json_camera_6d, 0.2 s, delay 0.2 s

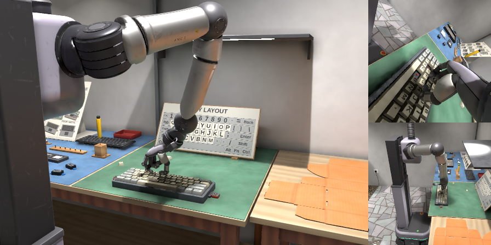R -87 164 1014, 1 97 22, -90 -9 42, 12, tips 14 22 90, 14 57 92, 6 37 62, -9 34 55. Base. Camera 421, -1 -97 -22
{"arm": {"position": [-0.087, 0.164, 1.014], "rotation": [-0.431, 0.205, -0.879, -0.903, -0.092, 0.421], "gripper": 0.012, "thumb": [0.014, 0.022, 0.090], "index": [0.014, 0.057, 0.092], "middle": [0.006, 0.037, 0.062], "ring": [-0.009, 0.034, 0.055]}, "base": [0.000, 0.000, 0.000]}

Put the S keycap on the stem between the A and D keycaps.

{"arm": {"position": [-0.089, 0.149, 1.072], "rotation": [-0.765, 0.130, -0.631, -0.644, -0.167, 0.747], "gripper": 0.013, "thumb": [0.014, 0.021, 0.090], "index": [0.014, 0.058, 0.092], "middle": [0.006, 0.037, 0.062], "ring": [-0.009, 0.034, 0.054]}, "base": [0.000, 0.000, 0.000]}
